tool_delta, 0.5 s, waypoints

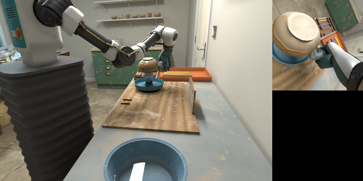R 170 279 1060, 14 97 -18, -27 21 94, 0, tips 15 47 121, 23 59 125, 4 56 125, -13 51 122, -28 54 109. Base. Camera 412, -2 36 93, 100 5 0

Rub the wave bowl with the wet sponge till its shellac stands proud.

R510558503499503471500t503520490i498483493m501493496 B500500500
